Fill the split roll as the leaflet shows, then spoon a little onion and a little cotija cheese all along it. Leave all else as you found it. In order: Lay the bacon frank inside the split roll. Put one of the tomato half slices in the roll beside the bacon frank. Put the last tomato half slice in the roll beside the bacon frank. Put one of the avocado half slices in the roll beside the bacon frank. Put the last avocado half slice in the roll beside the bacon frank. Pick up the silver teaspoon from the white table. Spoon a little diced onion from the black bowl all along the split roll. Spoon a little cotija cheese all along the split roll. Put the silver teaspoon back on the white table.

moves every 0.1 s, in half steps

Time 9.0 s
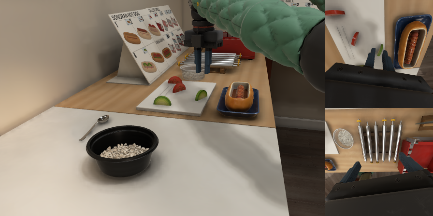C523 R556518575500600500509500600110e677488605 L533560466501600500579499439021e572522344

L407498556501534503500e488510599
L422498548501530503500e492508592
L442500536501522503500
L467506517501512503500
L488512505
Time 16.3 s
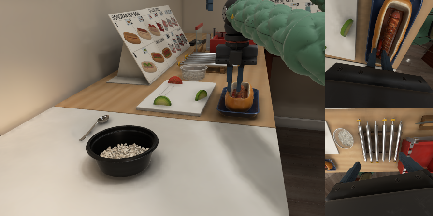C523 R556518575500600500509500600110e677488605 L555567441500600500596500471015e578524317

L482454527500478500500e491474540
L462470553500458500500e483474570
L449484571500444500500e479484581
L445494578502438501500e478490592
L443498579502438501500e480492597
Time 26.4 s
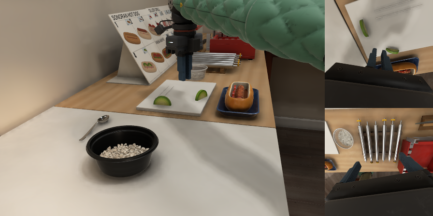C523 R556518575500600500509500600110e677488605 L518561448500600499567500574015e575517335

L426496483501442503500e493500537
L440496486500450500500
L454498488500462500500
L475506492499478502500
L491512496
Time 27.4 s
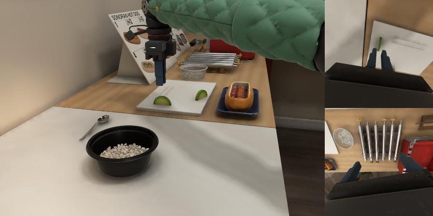C523 R556518575500600500509500600110e677488605 L502563445500600500531500595015e574517340

L503512499500498500500
L503528499500496500500
L503536499
L503538499500498500500e495522511
L504532497
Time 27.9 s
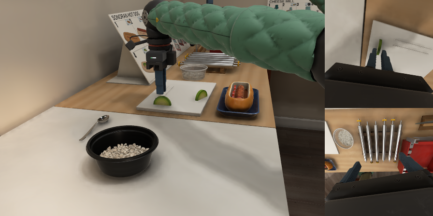C523 R556518575500600500509500600110e677488605 L502571445500600500529500596015e573521340

L504522497
L503510499
hold
L501496498502500501494
hold
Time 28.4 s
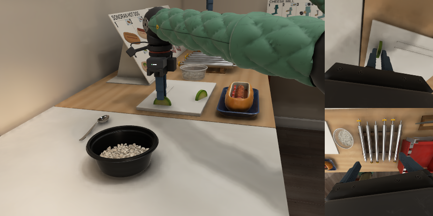C523 R556518575500600500509500600110e677488605 L502574445500600500528500596015e573522339

hold
hold
hold
hold
L504470497
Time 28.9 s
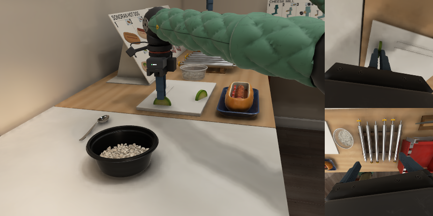C523 R556518575500600500509500600110e677488605 L502574445500600500528500596007e573522339

L505442498499502502500
L520422496499512502500
L540422496500526500500e506468501
L564444492500544500500e508476484
L585478491500560500500
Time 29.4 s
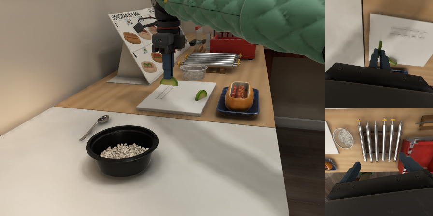C523 R556518575500600500509500600110e677488605 L510557444499600500546501589007e575514335

L593496489501568498500
L591498488499566497500
L595500489498568499500e505510471
L596500492500568500500e505512471
L596498492501566498500e504516475
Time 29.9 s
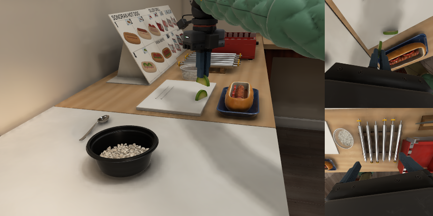C523 R556518575500600500509500600110e677488605 L532557442499600500587501549007e578516323

L595500489499568497500e503516481
L595498489500568500500e503518481
L589498491501564498500e502520483
L581498491499556497500e500516491
L564500494498544499500e498514495
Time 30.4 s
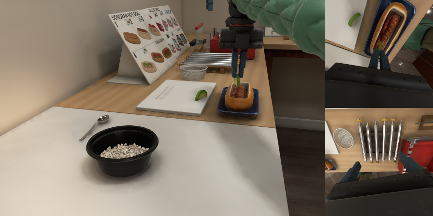C523 R556518575500600500509500600110e677488605 L559557439499600500599501485007e580518316

L538506496500528500500
L517512497501512498500
L508508497501504498500
hold
L503496499
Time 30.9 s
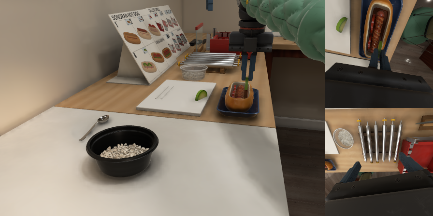C523 R556518575500600500509500600110e677488605 L564559439500600500596500472007e580521315

hold
hold
hold
L500512500
L502526501
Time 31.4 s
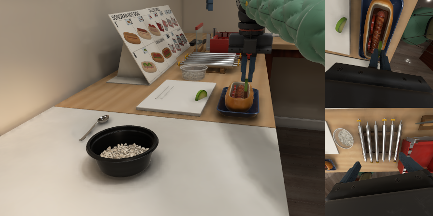C523 R556518575500600500509500600110e677488605 L564562439500600500596500472007e580521315

L502532501
L501530498
L503524499
L503518499500500500508
hold
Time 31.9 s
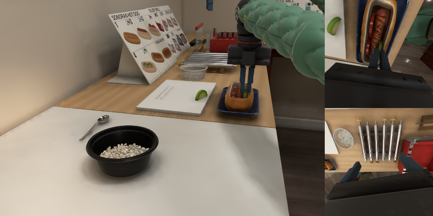C523 R556518575500600500509500600110e677488605 L564569440500600500596500472008e579526315

L504500497
hold
hold
hold
L501478498
L497458501500502500500e499480511
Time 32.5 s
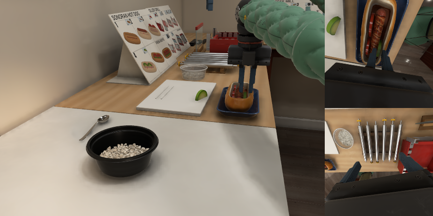C523 R556518575500600500509500600110e677488605 L564569439500600500596500472015e579526315

L476454512500512500500e494480526
L451464527500522500500e486490546
L429482538500532500500
L414494546500538500500
L412500545500538500500
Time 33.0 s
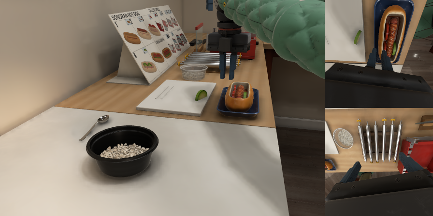C523 R556518575500600500509500600110e677488605 L549560448501600500587499451015e576523326

L421498541501534503500
L438498534501528503500e486508555
L457500523501522503500e489504544
L477504511
L492510503499504502500
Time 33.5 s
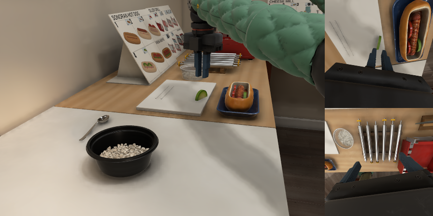C523 R556518575500600500509500600110e677488605 L534561456500600500574500432015e573524337

hold
L501500498
hold
hold
L504512500
L506530501502498501500
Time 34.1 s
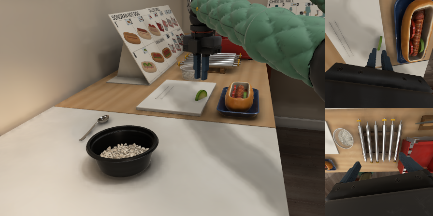C523 R556518575500600500509500600110e677488605 L533564457500600500573500432015e573525337

L504538500
L503538499
L503530499
L503520499
L503510499
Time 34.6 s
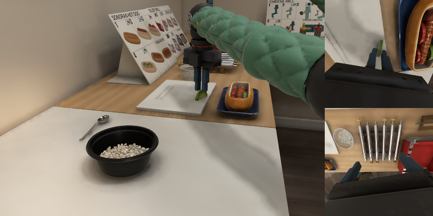C523 R556518575500600500509500600110e677488605 L534573457500600500574500432015e572531337

hold
hold
L502498496500500500493
hold
L503496499
hold
